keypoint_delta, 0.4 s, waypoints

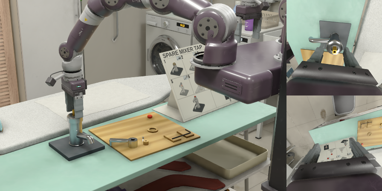R 394 401 1692, 0 100 0, -81 0 -58, 94. L -242 617 1478, 0 100 1, -53 0 84, 62. Base. Camera 1621, 0 35 94, 100 0 0

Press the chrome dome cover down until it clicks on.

R500500500 L500498500518501470481500530 B500500500
